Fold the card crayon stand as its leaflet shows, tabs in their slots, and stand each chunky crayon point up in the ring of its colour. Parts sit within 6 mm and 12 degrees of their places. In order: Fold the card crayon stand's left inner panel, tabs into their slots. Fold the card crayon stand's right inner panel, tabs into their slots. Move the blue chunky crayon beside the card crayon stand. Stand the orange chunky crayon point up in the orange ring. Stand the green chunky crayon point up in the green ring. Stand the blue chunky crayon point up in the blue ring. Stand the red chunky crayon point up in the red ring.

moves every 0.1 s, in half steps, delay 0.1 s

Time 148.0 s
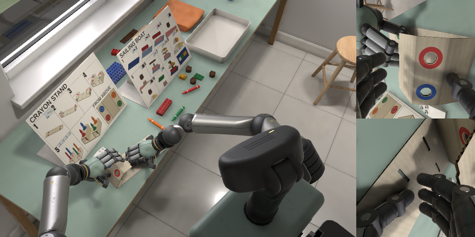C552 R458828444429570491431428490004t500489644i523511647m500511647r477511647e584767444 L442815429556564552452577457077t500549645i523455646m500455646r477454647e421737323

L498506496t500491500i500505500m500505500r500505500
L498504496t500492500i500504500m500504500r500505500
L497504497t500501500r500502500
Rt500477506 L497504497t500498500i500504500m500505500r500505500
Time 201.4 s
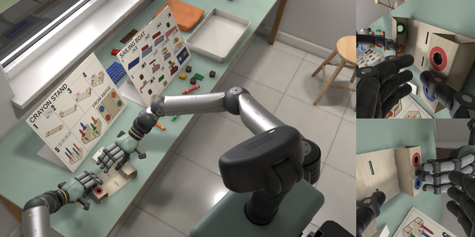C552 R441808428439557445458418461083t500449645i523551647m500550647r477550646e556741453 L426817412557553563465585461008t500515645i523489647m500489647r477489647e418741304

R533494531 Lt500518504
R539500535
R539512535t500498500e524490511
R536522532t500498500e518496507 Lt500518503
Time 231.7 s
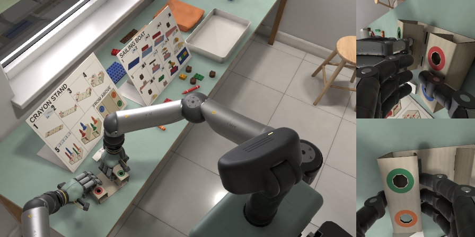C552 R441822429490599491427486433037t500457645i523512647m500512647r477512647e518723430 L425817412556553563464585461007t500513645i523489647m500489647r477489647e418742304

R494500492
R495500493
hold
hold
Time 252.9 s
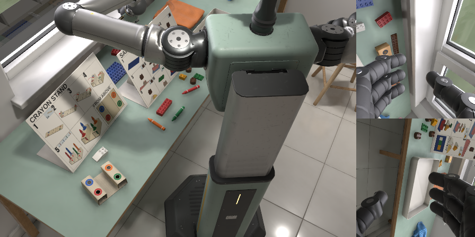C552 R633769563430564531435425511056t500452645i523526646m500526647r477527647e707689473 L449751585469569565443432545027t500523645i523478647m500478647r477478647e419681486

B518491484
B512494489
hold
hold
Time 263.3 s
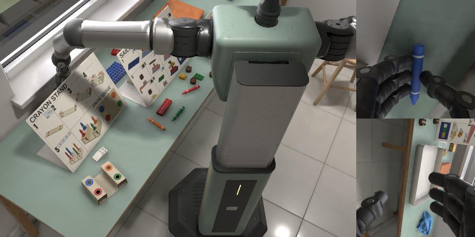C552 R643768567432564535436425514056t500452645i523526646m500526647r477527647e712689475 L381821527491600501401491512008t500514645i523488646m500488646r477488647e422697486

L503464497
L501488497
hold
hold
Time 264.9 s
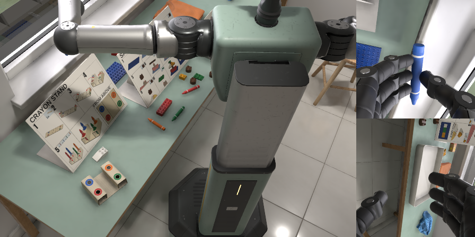C552 R643768568432564535436425514056t500452645i523526646m500526647r477527647e712689475 L392765552472594517410468528008t500514645i523488646m500488647r477488647e420686467

L562438569509536520500
L568450562506542524500
L573466553506544524500
L571478543506544524500
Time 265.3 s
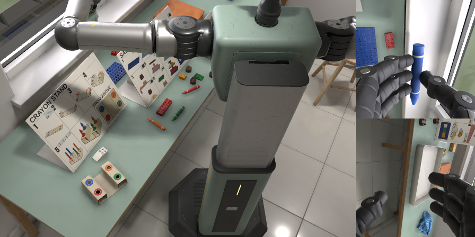C552 R643768568432564535436425514056t500452645i523526646m500526647r477527647e712689475 L406752567465588532427453550008t500514645i523488646m500488647r477488647e420686472

L560486533505538522500
L546490526503530516500
L528494514501516508500
L510498502501506502500
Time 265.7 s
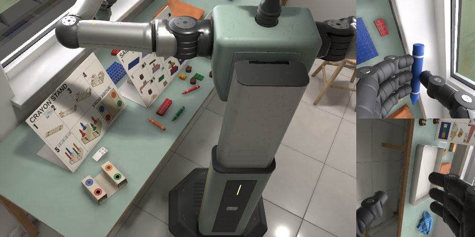C552 R643768567432564535436425514056t500452645i523526646m500526647r477527647e712689475 L418750574463582543450443565008t500514645i523488647m500488647r477488647e420686474

hold
L498498496
hold
hold
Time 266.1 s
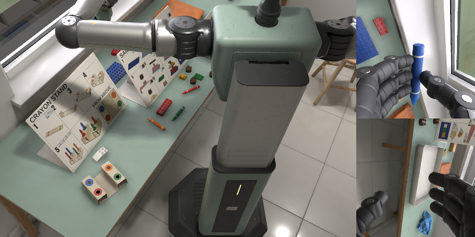C552 R643768567432564535436425514056t500452645i523526646m500526647r477527647e712689475 L418750574463582544450443565008t500514645i523488647m500488647r477488647e420686474

hold
L499498498
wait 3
B499500503
B495499512
B489497525
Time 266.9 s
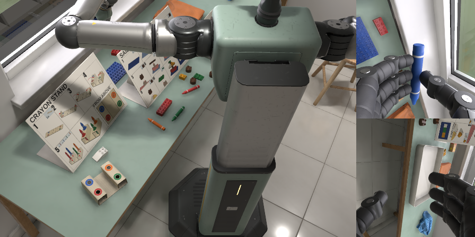C552 R643768568432564535436425514056t500452645i523526646m500526647r477527647e712689475 L418750574463582544450443565008t500514645i523488647m500488647r477488647e420686473

B483496538
B478495549
B474494558
B471493566
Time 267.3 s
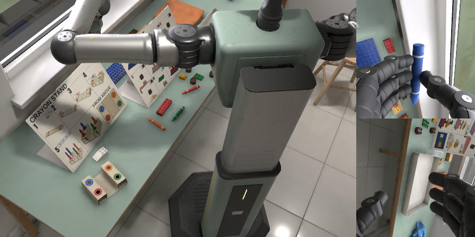C552 R632768569429564528435425507056t500452645i523526646m500526647r477527647e710689483 L407750551458582539443443559008t500514645i523488646m500488647r477488647e420686451

B470492571
B468491576
B468491575
B468492573
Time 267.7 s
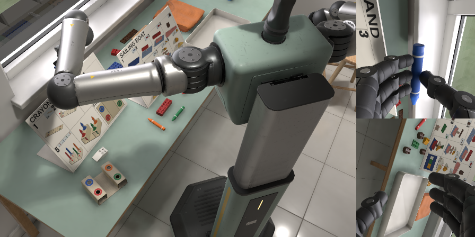C552 R609768567424564512435425493056t500452645i523526646m500526647r477527647e704689501 L394750502451582530432443546008t500514645i523488646m500488647r477488647e428686407

B470492569
B473493563
B477494554
B482496542
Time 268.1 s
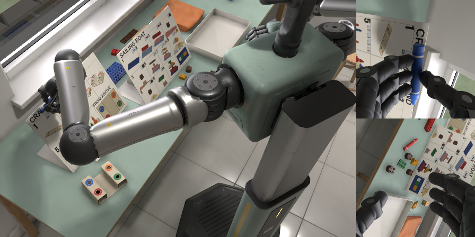C552 R589768560424564496438425479056t500452645i523526646m500526647r477527647e695689516 L391750451446582519424443531008t500514645i523488647m500488647r477488647e444686367

L501500502 B487497531
B492498518
hold
hold
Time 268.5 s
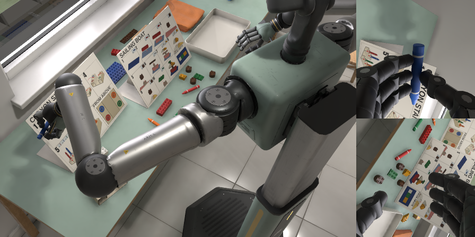C552 R580768556424564488440425473056t500452645i523526646m500526647r477527647e690689522 L394750428444582514421443523008t500514645i523488647m500488647r477488647e455686349

hold
hold
hold
L521502504495514498500
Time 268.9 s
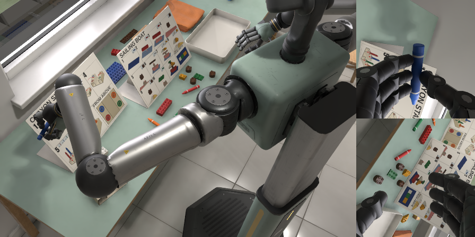C552 R579768556424564488440425473056t500452645i523526646m500526647r477527647e690689522 L394750429444582513421443523008t500514645i523488647m500488647r477488647e455686349

L539508516489530496500
L552516525484542494500
L561524530483548492500
L569534533481552491500
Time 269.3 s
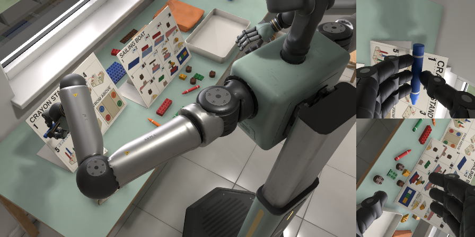C552 R580768556424564488440425473056t500452645i523526646m500526647r477527647e690689522 L401752432450585518426447542008t500514645i523488647m500488647r477488647e455686349

L572544535479556492500
L572552535481556491500
L572558535481556491500
L571564533481556491500
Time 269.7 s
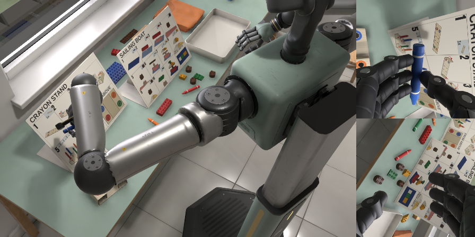C552 R580768556424564488440425473056t500452645i523526646m500526647r477527647e690689522 L416762440464591522447461575008t500514645i523488647m500488647r477488647e453687352

L572572535478556490500
L570578535479556492500
L568582536481554491500
L567586534481552491500e473528573
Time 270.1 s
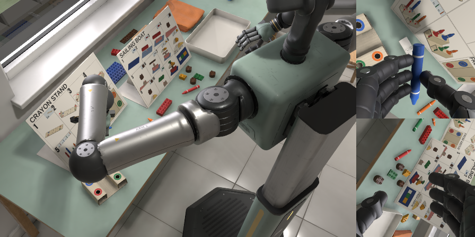C552 R580768556424564488440425473056t500452645i523526646m500526647r477527647e690689522 L432777447479596519482477596008t500514645i523488647m500488647r477488647e448691362

L564588531483550492500
L559592531484548494500
L559598527483546492500
L552596525486542493500
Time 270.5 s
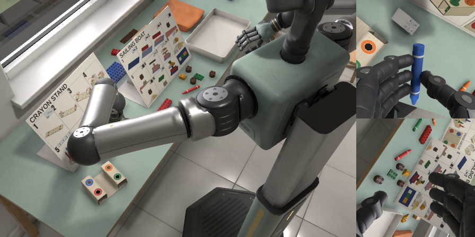C552 R580768556424564488440425473056t500452645i523526646m500526647r477527647e690689522 L446798454492599511519490598008t500514645i523488647m500488647r477488647e443698379

L547594523487536495500
L538584518489528496500
L530574513492522497500
L518558507497514499500e507526543
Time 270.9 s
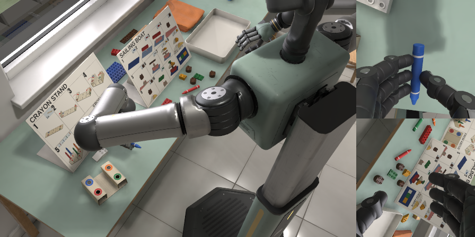C552 R580768556424564488440425473056t500452645i523526646m500526647r477527647e690689522 L457818460499600502545499589008t500514645i523488647m500488647r477488647e443709395

L511540504497508499500e506516528
L503520501500504500500
hold
hold
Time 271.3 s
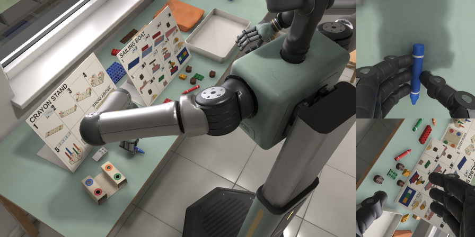C552 R580768556424564488440425473056t500452645i523526646m500526647r477527647e690689522 L459828461500600500552500586008t500514645i523488647m500488647r477488647e444714402

hold
hold
hold
L501502497
L501506497
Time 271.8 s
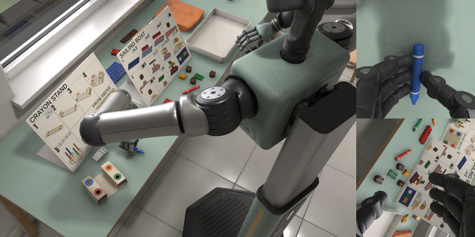C552 R580768556424564488440425473056t500452645i523526646m500526647r477527647e690689522 L459828461500600500552500586008t500514645i523488647m500488647r477488647e444714401

L499508498
L499508498
L502508499
L502508499
